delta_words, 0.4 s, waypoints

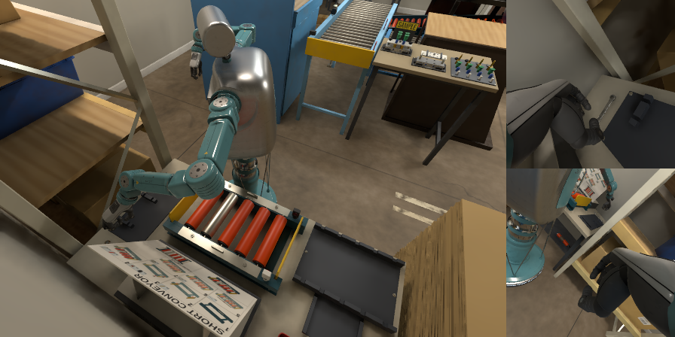R -320 746 1355, 0 100 0, -32 0 -95, 9, tips 17 30 106, 18 64 107, 7 44 75. L -481 832 435, -2 100 -1, 74 2 67, 11, tips 17 -29 106, 18 -66 108, 6 -43 74. Base. Camera 941, 1 76 65, 100 -1 0

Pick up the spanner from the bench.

R right 0 close 1t500500500i500500500m500500500 L left 22 down 52 near 49 tipnear 1 ccw 16 tipleft 1 close 1t500500501i500500500m500500500 B500500500
